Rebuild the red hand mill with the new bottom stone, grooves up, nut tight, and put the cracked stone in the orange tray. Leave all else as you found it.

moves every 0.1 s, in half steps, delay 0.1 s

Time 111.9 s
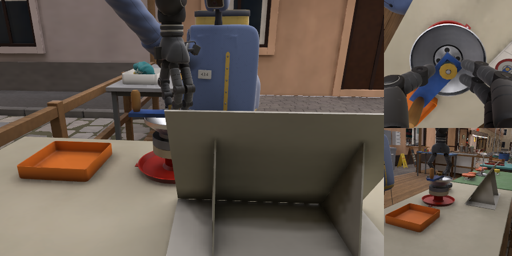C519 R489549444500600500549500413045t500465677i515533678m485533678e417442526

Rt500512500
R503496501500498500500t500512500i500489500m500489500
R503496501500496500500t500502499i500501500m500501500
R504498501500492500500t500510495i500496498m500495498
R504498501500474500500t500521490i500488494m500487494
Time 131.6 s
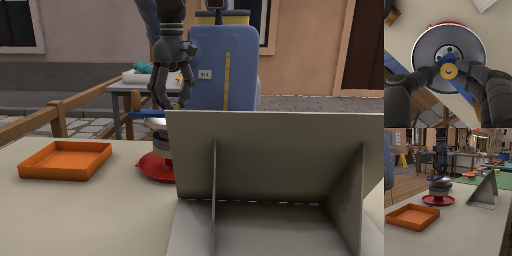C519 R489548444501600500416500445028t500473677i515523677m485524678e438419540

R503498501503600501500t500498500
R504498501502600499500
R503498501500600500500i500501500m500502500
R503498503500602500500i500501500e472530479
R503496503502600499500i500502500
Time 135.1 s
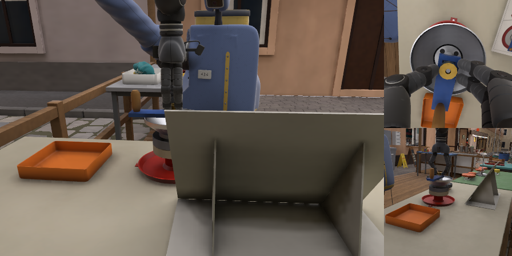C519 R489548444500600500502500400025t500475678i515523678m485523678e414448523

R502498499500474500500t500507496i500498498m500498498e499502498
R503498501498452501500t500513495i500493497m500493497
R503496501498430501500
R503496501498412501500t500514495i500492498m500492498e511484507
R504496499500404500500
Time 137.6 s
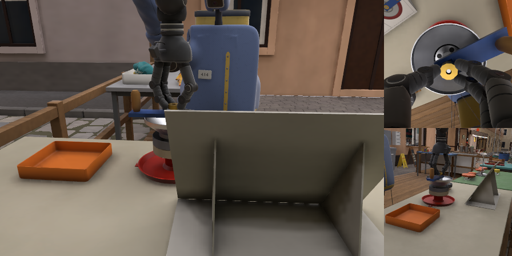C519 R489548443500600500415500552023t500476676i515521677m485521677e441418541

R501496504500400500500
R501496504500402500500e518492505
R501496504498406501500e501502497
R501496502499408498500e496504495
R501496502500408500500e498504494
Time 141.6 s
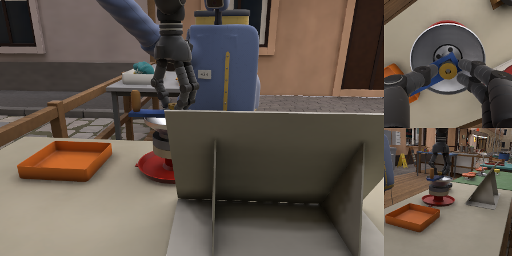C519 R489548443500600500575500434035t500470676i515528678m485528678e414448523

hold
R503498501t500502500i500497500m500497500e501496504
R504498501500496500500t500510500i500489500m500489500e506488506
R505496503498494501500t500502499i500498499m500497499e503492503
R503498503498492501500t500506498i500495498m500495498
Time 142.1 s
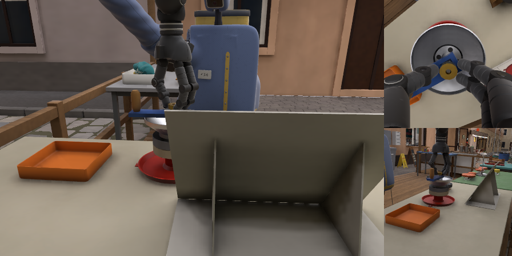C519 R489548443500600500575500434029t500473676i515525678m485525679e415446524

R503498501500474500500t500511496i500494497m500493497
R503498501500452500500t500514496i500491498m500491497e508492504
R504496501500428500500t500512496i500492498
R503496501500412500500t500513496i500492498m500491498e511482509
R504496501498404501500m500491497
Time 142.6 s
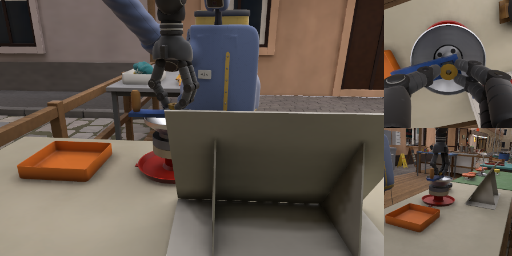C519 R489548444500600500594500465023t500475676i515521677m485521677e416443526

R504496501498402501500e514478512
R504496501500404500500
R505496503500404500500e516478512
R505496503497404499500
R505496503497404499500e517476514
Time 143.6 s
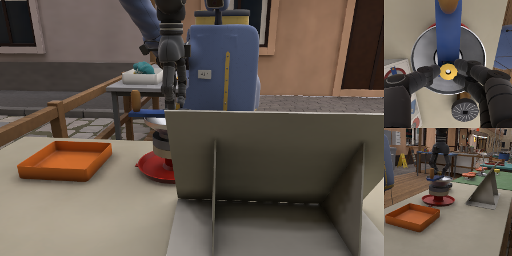C519 R489548443500600500499500600023t500475676i515520677m485521677e429428535

R506496505498398501500
R504496505500398500500e530476514
R504496505500400500500t500514495i500492497m500493498
R504496505499400498500e532476515
R504496505499398498500
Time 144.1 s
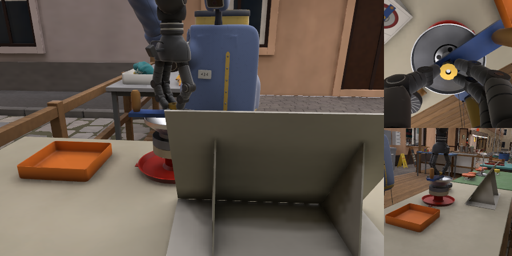C519 R489547443500600500417500555023t500475676i515521677m485521677e438420539

R504496505498398501500
R504496505498400501500
R502496506500400500500
R501496504500400500500
R501496504500404500500e515496502
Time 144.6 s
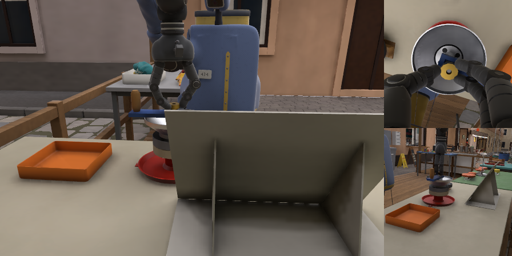C519 R489547443500600500404500471023t500476676i515521677m485522678e447414543

R501494502500420500500e494504495
R501492502499456498500e486508494
R501488502e486508496
Re492506494
hold
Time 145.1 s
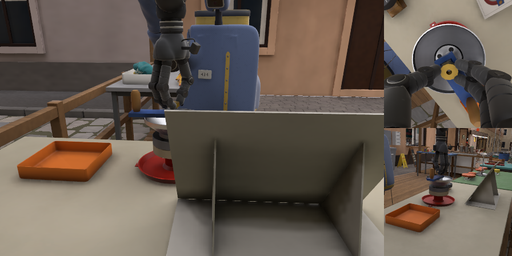C519 R489546444501600500435501424023t500476676i515521677m485522678e447414544

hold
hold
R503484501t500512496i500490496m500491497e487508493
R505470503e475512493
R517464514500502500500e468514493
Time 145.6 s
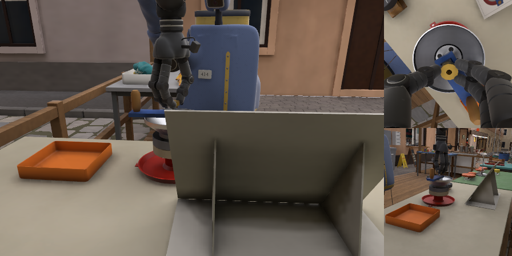C519 R489545444500600500435500424023t500476676i515521677m485522678e445414544

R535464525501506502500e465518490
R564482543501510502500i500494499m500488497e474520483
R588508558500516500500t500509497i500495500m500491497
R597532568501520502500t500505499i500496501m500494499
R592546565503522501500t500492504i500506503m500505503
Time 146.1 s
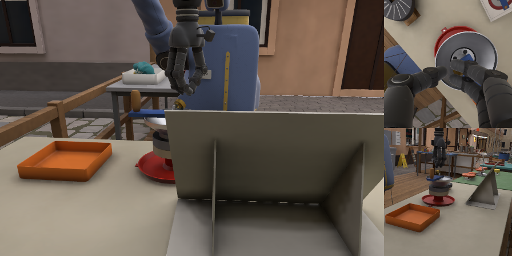C519 R502540452500600499429500430001t500488672i515513675m485512675e438417543

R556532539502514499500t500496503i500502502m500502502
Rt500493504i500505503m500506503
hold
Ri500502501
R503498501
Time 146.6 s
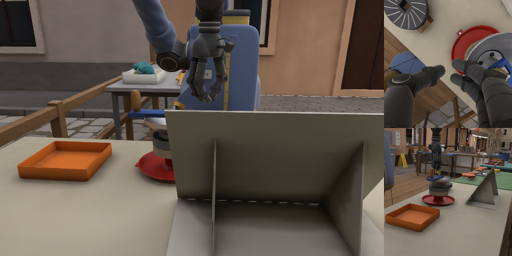C519 R514546461500600500422500438011t500483676i515516678m485516678e440419539

Rt500497500i500503500m500502500
R503492501497506499500t500489500i500511500m500511500
R501484502495514497500t500485500i500515500m500515500
R497476503490524495500
R496472501484536490500
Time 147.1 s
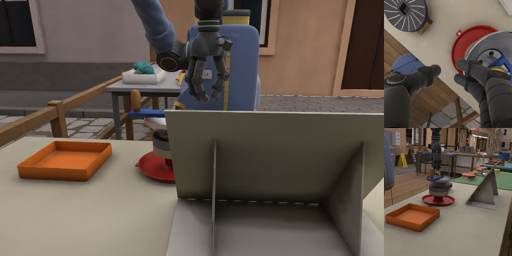C519 R514545461501600497417500444035t500470677i515528678m485528678e435420541

R489472499480546490500
R486474496476554491500
R484480497475558493500e469496527
R482486495474558496500e488490523
R481490493472558498500e507486515
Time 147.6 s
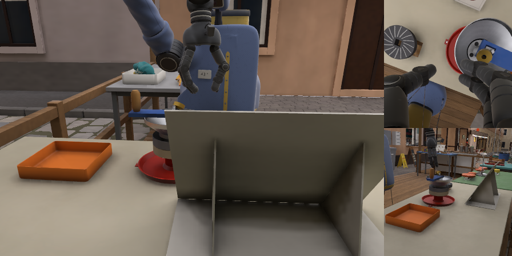C519 R510539459504597477401500483043t500467676i515532678m485532678e425420547

R481496491471558503500e531484505
R478502490473558507500e558480497
R478506490473558508500e580476487
R480506490476554512500e590480480
R480508490481546512500e591488476
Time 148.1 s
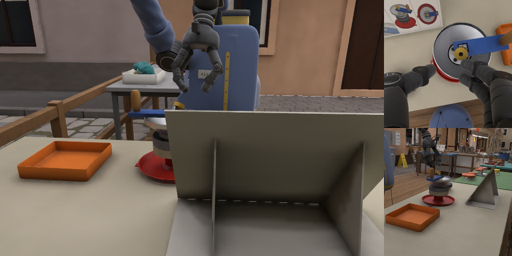C519 R502538455479587455410501543043t500467676i515532678m485532678e441413547

R483508493487534511500e572496477
R488504495490522509500
R493502498495512506500
hold
hold
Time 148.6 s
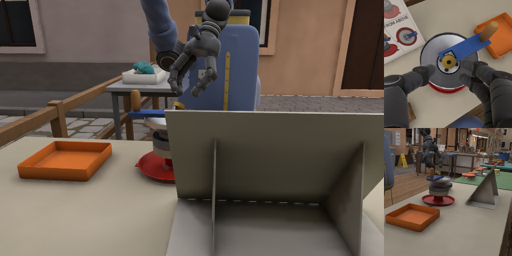C519 R498540453463581454422500563043t500467676i515532678m485532678e452413544

R497508497
R493518490
R487524485
R484526484
R488522487
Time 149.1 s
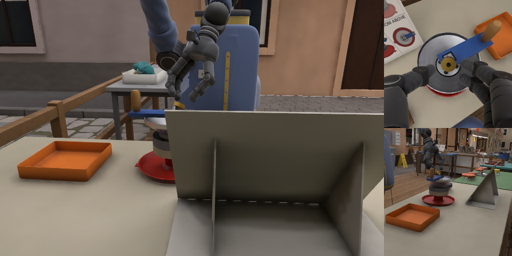C519 R496544451463581454422500563043t500467676i515532678m485532678e451415541

R493516492
R496510495
R497508497
hold
hold
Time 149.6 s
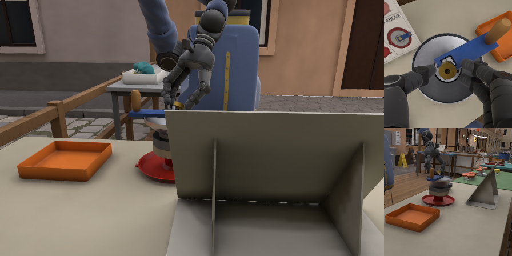C519 R493549448463581454422500563043t500467676i515532678m485532678e450418537

hold
R504498499t500508500i500491500m500491500
Rt500512500i500487500m500488500
R504498499t500512500i500487500m500487500
Rt500502499i500498499m500498499
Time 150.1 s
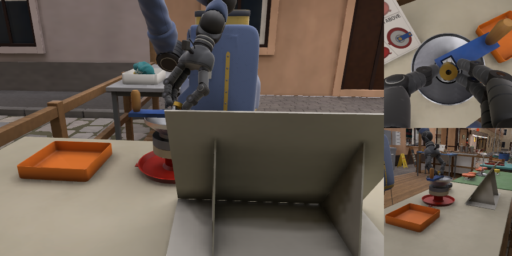C519 R493549448463581454422500563025t500475677i515523679m485523679e450418537

Rt500504498i500496498m500496498
Rt500509496i500493497m500494497
R503496503t500511496i500492497m500493497
R504494505t500510497m500492498
R506490506
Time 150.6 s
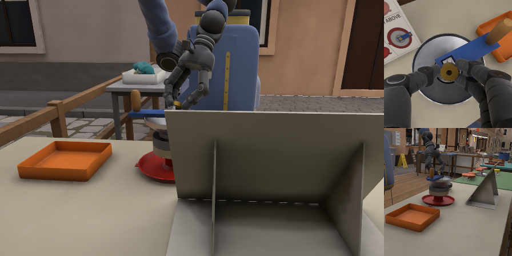C519 R493549448463581454422500563023t500476676i515522678m485522678e450418537

R507486508
R509484510
R510482512e507490510
R510478512
R510478512
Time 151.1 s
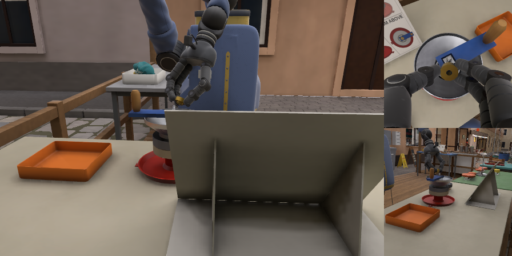C519 R495545450463581454422500563023t500476676i515522678m485522678e451415540

R509486508
hold
hold
hold
hold
hold
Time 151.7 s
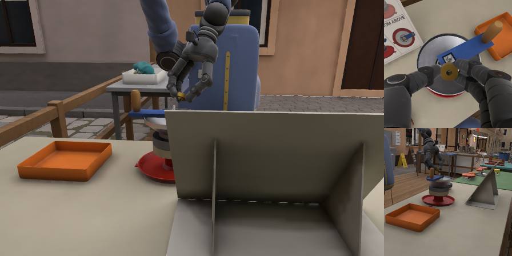C519 R496543451463581454422500563023t500476676i515522678m485522678e451414541

R501496502
hold
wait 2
R511498507500498500500
R522500516502494499500
R537502524505488496500
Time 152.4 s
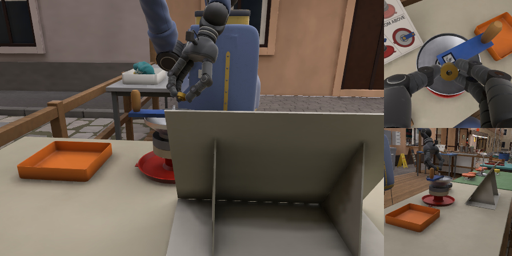C519 R497543452464581454421500562023t500476676i515522678m485522678e451414541

R550506532510480493500
R561514540514470491500
R566522542518462490500e457514497
R565528540522456489500e453522490
R563536539524454490500e451530478
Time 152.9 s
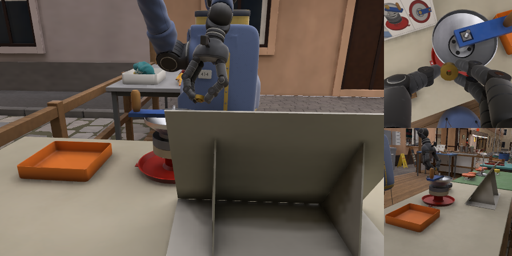C519 R510547460478587456410499543023t500476676i515522678m485522678e446415542

R557544534525452492500e458538467
R551548530528452495500
R546554525527454498500
R541562523527454498500
R536574520527452500500e507548443
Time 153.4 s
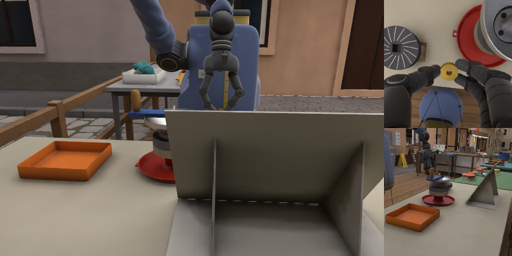C519 R525560469498596474400498500023t500476676i515522678m485522678e439424533

R530580516526454502500
R523582512521460506500
R515580508516466505500
R509568503512476505500
R505552503507486502500
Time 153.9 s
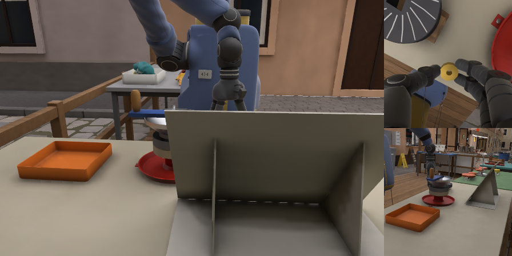C519 R532583474501600496408499461023t500476676i515522678m485522678e446436517

R503534503
R501520502e507512489
R501508502e507504496
R503500501e501504497
R503500501500500500500e498508494
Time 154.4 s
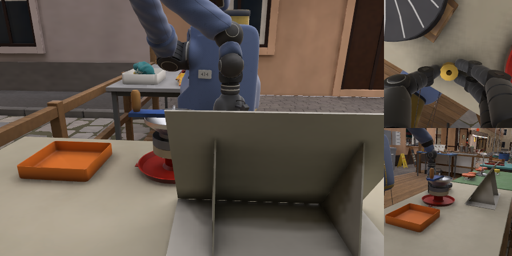C519 R533592474500600499411500455023t500476676i515522678m485522678e450441512

hold
hold
Rt500507498i500495499m500495499
R503500501500502500500t500503499i500498499m500498499
Rt500499500i500501500m500501500
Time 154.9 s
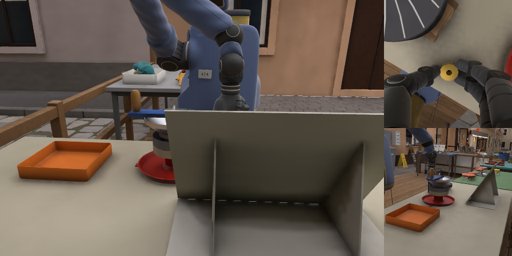C519 R533592474500600500411500455023t500476676i515522678m485522678e450441512

R503496501t500498500i500502500m500502500
R501486502500498500500t500497500i500503500m500503500
R501470502t500496500i500504500m500504500
R501444502495502497500t500489500i500512500m500512500
R496422501491504497500
